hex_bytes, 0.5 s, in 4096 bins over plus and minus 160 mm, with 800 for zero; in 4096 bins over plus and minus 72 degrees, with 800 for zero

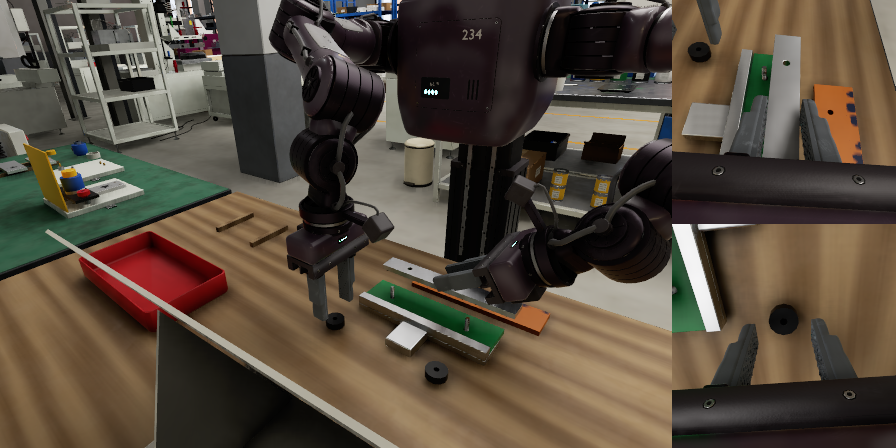R -22 344 462, 0 100 0, -66 0 -75, 44. L 142 317 471, -64 52 56, 65 0 76, 27. Base. Camera 1240, -2 43 90, 100 5 0

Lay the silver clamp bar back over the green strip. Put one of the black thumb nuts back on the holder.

80080080080080080099A807881860800800800E37800800800
